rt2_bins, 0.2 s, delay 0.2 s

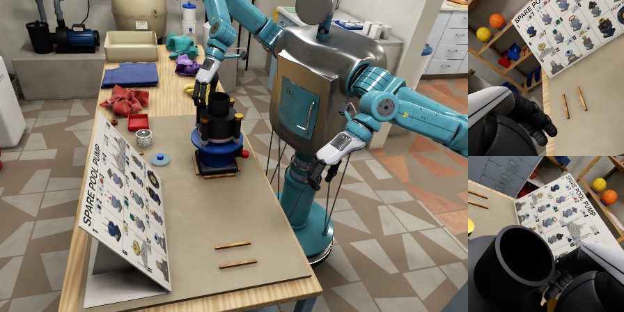R 504 -68 241, 1 0 -100, 90 43 1, 32, tips 15 23 125, 24 70 125, 6 70 125. L 431 392 216, 0 0 -100, -100 0 0, 31, tips 15 -24 124, 24 -70 126, 6 -70 125. Base. Camera 995 765 735, -48 -64 -59, -83 56 7

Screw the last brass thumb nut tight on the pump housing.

0 139 139 128 128 128 128 174 128 128 128 128 128 128 128 128 128 128 128 128 128 128 128 171 128 128 128 128 128 128 128 128 128 128 128 128
